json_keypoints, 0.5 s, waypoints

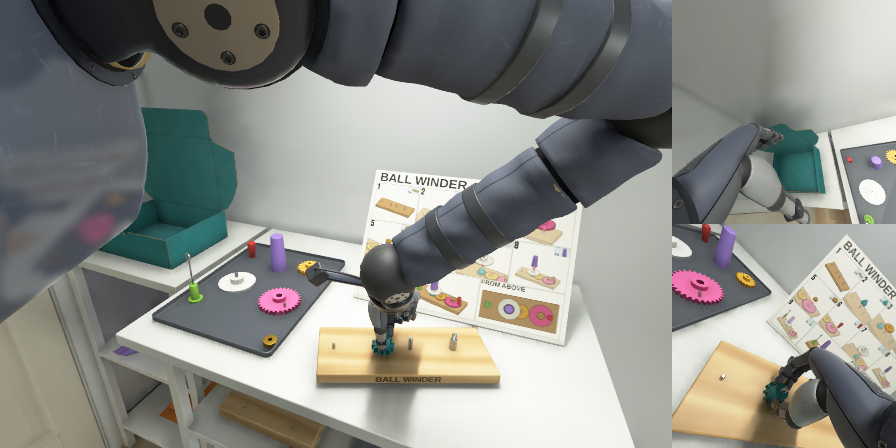R 321 -370 54, 3 -3 -100, 97 -25 3, 19, tips 15 29 124, 24 64 125, 6 63 125, -10 43 56, -22 42 51. L 609 32 550, 0 0 -100, -100 0 0, 96, tips 15 12 123, 21 -106 124, 4 -106 125, -13 -107 122, -28 -104 102. Camera -181 -282 476, 92 -1 -39, -1 -100 0
{"right": {"points": [317.9, -366.6, 174.2, 302.6, -364.9, 53.7, 340.2, -374.8, 55.0], "thumb": [15.1, 29.3, 124.0], "index": [24.1, 63.7, 124.7], "middle": [5.9, 62.7, 125.0], "ring": [-10.0, 43.2, 56.1], "little": [-21.8, 42.1, 51.1]}, "left": {"points": [608.9, 31.5, 669.7, 550.9, 31.5, 549.8, 666.9, 31.6, 549.7], "thumb": [15.1, 12.0, 123.1], "index": [21.1, -105.7, 124.2], "middle": [4.0, -106.2, 125.3], "ring": [-12.5, -106.9, 121.5], "little": [-28.1, -104.4, 102.2]}}

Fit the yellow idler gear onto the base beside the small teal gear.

{"right": {"points": [317.9, -366.6, 192.2, 294.3, -362.7, 71.4, 348.6, -376.9, 73.3], "thumb": [15.1, 21.1, 124.0], "index": [24.0, 72.5, 124.7], "middle": [5.9, 72.1, 125.0], "ring": [-9.9, 41.4, 60.9], "little": [-21.3, 40.3, 55.4]}, "left": {"points": [608.7, 31.9, 669.2, 550.7, 31.8, 549.2, 666.7, 31.9, 549.1]}}
